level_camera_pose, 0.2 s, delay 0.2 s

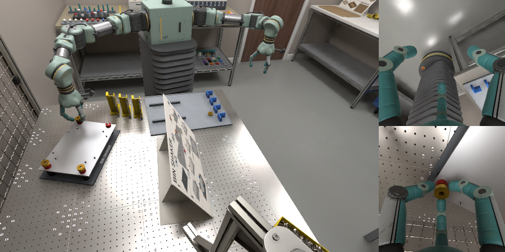R -479 676 736, 0 100 1, -7 1 -100, 30, tips 0 -23 146, 20 11 146, -21 11 146. L 468 589 1168, 1 100 0, 20 0 -98, 94, tips 0 55 146, 47 -27 147, -47 -27 147. Base. Camera 767, 4 69 72, 100 -6 0
R380669434500600501493501400030t500500500i500500500m500500500 L617647542501600500520500402094t500500500i500500500m500500500 B500500500

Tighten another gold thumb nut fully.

R380669434500600501523501403034t500498501i502502501m500501501 L617647542501600500520500402093i501500500m500500499
